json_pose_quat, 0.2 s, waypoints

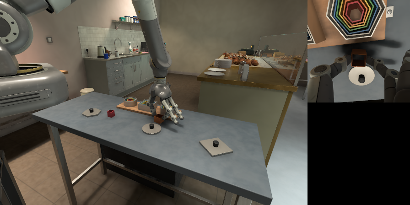R 581 11 895, -1 0 -100, 24 -97 0, 35, tips 0 -31 176, 30 118 163, 0 28 178, -30 119 161. Base. Camera 77 -549 1271, 59 71 -38, 77 -64 0
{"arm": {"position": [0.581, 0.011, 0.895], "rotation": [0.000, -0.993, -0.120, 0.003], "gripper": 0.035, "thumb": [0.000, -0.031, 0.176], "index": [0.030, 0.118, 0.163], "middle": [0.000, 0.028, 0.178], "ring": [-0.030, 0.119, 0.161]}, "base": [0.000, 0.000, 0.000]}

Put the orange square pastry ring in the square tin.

{"arm": {"position": [0.581, 0.015, 0.921], "rotation": [0.002, -0.992, -0.123, 0.005], "gripper": 0.022, "thumb": [0.000, -0.028, 0.175], "index": [0.030, 0.118, 0.162], "middle": [0.000, 0.024, 0.176], "ring": [-0.030, 0.115, 0.165]}, "base": [0.001, 0.000, -0.001]}
